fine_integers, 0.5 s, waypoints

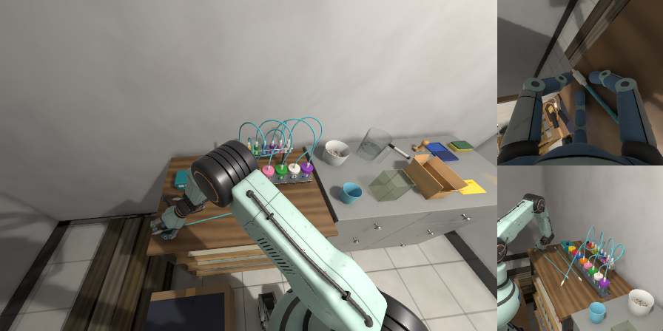R 343 542 822, -15 72 -68, 13 -66 -74, 31, tips 0 -21 146, 21 12 147, -21 12 147. Base. Head -6 50. Camera 47 202 1552, 64 -7 -77, -11 -99 0
34314,54185,82225,-23038,-2287,1050,3067,0,-2127,14648,2077,1240,14672,-2114,1245,14680,0,0,0,-1052,8718

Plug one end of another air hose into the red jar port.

35212,49137,88979,-22439,-6096,2756,2704,0,-2107,14642,1888,1095,14627,-1930,1101,14636,-15,-19,0,-1059,8718
